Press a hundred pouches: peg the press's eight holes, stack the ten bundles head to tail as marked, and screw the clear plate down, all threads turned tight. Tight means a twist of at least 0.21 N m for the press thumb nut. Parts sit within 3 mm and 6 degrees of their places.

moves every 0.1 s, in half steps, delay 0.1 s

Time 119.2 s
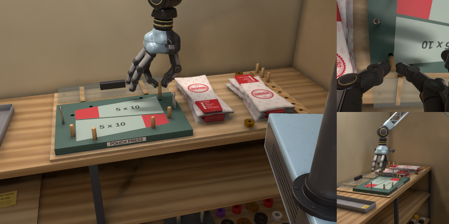C529 R495623517493600497403492476006t500484675i530594676m500514677r470595676e572483460

hold
hold
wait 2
R502502500t500515493i500502499m500476488r500502499
R502506500t500521490m500468483
R502512500i500501500m500468482r500501500
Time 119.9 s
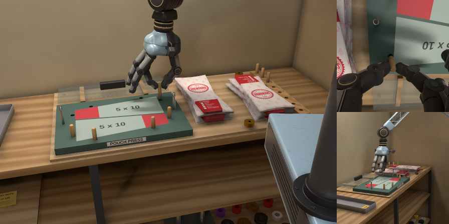C529 R495624516492600498403492476006t500484675i530595676m500513677r470596676e571483461

R500512500r500499500
R500512500
R500512500i500499500
R502512500
R502512500
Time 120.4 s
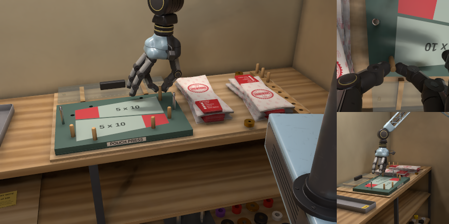C529 R495627517492600498403492476005t500484675i530595676m500513677r470595676e571485462

R502516500
R502518500
R502518500
R502518498
R500518498
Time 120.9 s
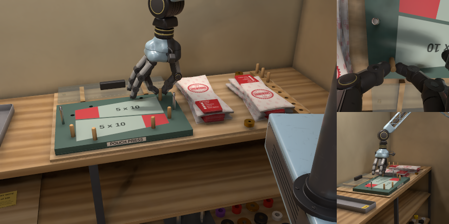C529 R495629517492600498403492476005t500485675i530595676m500513677r470595676e570486463

R500516498
R500516500
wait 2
R502508500t500515494m500475489
R502502498t500505498m500491497
R502500498t500499500m500499500
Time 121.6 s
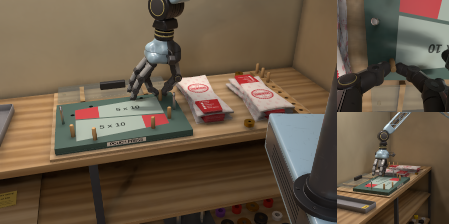C529 R495630517492600498403492476005t500485675i530595676m500513677r470595676e570487463

R500500498m500500499
R500498500t500499500m500500499
R500494500m500500499
R502476500t500498500m500502500
R506456500t500496500m500503500
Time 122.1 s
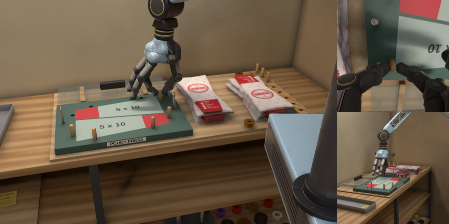C529 R495630517492600498403492476010t500482675i530595676m500516677r470595676e570486463

R520432506t500496499m500503500
R541422515t500497500i500512494m500503500r500512494
R576434530i500517491m500502501r500517491
R605458541t500498501i500517490m500502501r500521488
R624484548i500516489r500518487
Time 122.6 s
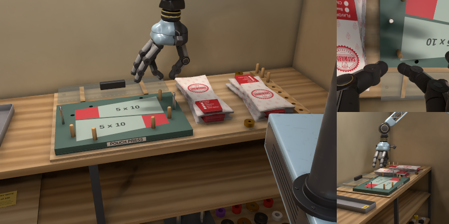C529 R503615519492600498403492476017t500479675i530604672m500519677r470604672e578478458

R628494549i500514490r500513490
R628500549m500501500r500508493
R628500549i500506495r500505496
R629500547i500502498
R629500547
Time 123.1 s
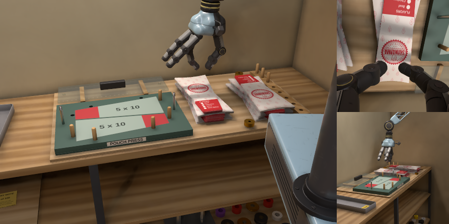C529 R534613531492600498403492476020t500477676i530623658m500521678r470623658e597475460

R628500549i500504496
R628500549
R628500549
R628502549
R626506549
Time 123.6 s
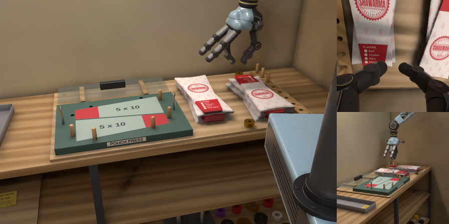C529 R566612543492600497403491476020t500477676i530622660m500521678r470624657e615476461

R621514546
R599530536
R572548526
R539552515
R517542507
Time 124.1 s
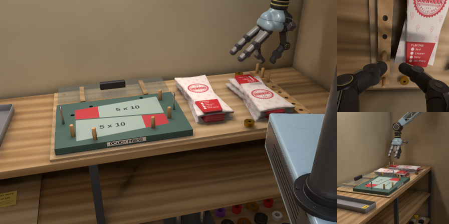C529 R593618553492600497403491476020t500477676i530622660m500521678r470624657e628483465

R504522500
hold
R498500500
hold
hold
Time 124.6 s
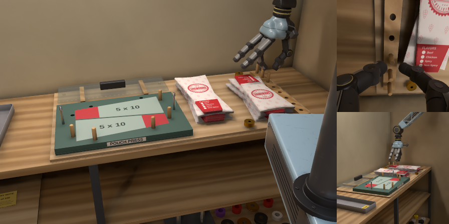C529 R595624554492600497403492476020t500477676i530622660m500521678r470624657e629486467

R500516500
R500530502t500501500i500503497m500498500
R500538502m500498499
R500532502t500504499i500501499m500493498r500496503
R500520498t500502500i500503497m500498500r500501500
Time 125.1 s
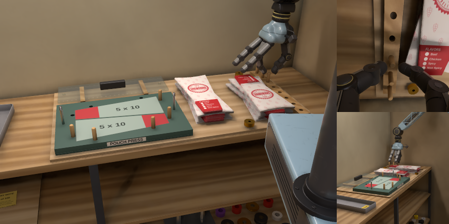C529 R595628555492600497403492476019t500478676i530621660m500520678r470624657e629489469

Rt500504500m500497501
Rt500504500m500498501
R500498500m500496501
Rt500504500m500495500
Rt500500501m500499499
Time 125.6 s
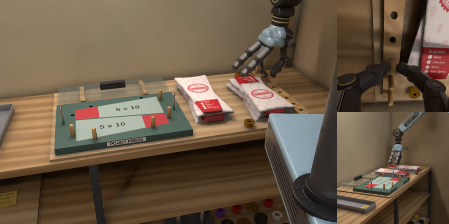C529 R595631554492600497403492476010t500482675i530620661m500516678r470624657e629491470

Rt500504499i500503497m500493497r500497502
Rt500507497i500499501m500487494r500493506
Rt500510495i500495504m500485493r500493506
R500496500i500493506m500486494r500492506
R500476500t500510496i500492506m500485494r500492506
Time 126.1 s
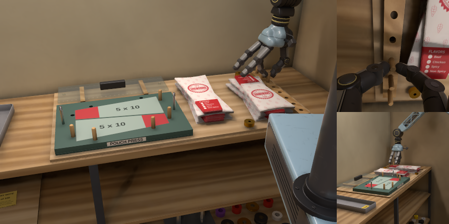C529 R595631555492600497403492476007t500483675i530618663m500513677r470620661e629491470

R498452500i500493505r500492506
R488420495r500492505
R473404490i500498501r500492505
R437406481r500492505
R400426472r500492505
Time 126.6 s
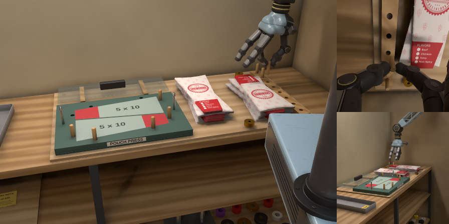C529 R593617554492600498403492476006t500484675i530606671m500513677r470608669e628483465

R370460465498500500500r500492504
R361484460r500493504
R361500458
R361500458r500496502
R359500458
